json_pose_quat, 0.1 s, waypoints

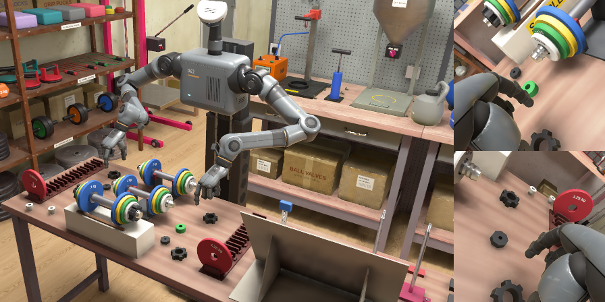R 448 -248 83, -2 1 -100, 98 -21 -2, 54, tips 17 -2 123, 28 94 125, 6 44 75, -13 40 67. L 482 255 89, -6 0 -100, -97 24 5, 54, tips 17 2 124, 28 -94 125, 6 -43 74, -13 -40 67. Base. Camera 1702 998 972, -79 -44 -43, -50 86 5
{"right": {"position": [0.448, -0.248, 0.083], "rotation": [0.007, -0.779, -0.627, 0.004], "gripper": 0.054, "thumb": [0.017, -0.002, 0.123], "index": [0.028, 0.094, 0.125], "middle": [0.006, 0.044, 0.075], "ring": [-0.013, 0.040, 0.067]}, "left": {"position": [0.482, 0.255, 0.089], "rotation": [0.021, 0.618, -0.786, -0.018], "gripper": 0.054, "thumb": [0.017, 0.002, 0.124], "index": [0.028, -0.094, 0.125], "middle": [0.006, -0.043, 0.074], "ring": [-0.013, -0.040, 0.067]}, "base": [0.000, 0.000, 0.000]}

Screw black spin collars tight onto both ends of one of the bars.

{"right": {"position": [0.450, -0.256, 0.071], "rotation": [0.004, -0.781, -0.625, 0.001], "gripper": 0.055, "thumb": [0.016, -0.001, 0.123], "index": [0.029, 0.094, 0.125], "ring": [-0.013, 0.040, 0.066]}, "left": {"position": [0.498, 0.280, 0.072], "rotation": [0.002, 0.575, -0.818, 0.003], "index": [0.028, -0.095, 0.125], "ring": [-0.013, -0.040, 0.066]}}
